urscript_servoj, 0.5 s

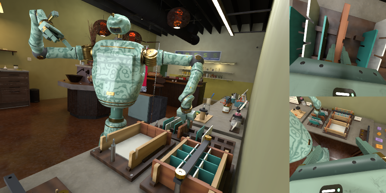R joints 73 58 -37 114 -90 96 -68, 396 -169 1329, 8 78 -62, 98 4 19, 110. L joints 47 96 -97 111 90 -73 20, 139 540 902, -34 16 -93, 42 91 0, 18. Torso joints 443. Base. Camera 1113 422 1245, -97 -18 -18, -20 98 10
servoj([1.2677, 1.0119, -0.6442, 1.9924, -1.5695, 1.6775, -1.1815]) # right
rq_move(0) # right
servoj([0.8258, 1.6668, -1.6950, 1.9329, 1.5735, -1.2705, 0.3459]) # left
rq_move(214) # left
set_torso([0.443])
set_base([0.000, 0.000, 0.0000])

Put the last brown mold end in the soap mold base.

servoj([1.2679, 1.0112, -0.6450, 1.9910, -1.5701, 1.6778, -1.1823]) # right
servoj([0.8823, 1.7779, -1.5095, 2.0713, 1.8183, -1.5314, 0.4967]) # left
rq_move(255) # left
set_base([0.000, 0.000, -0.0003])
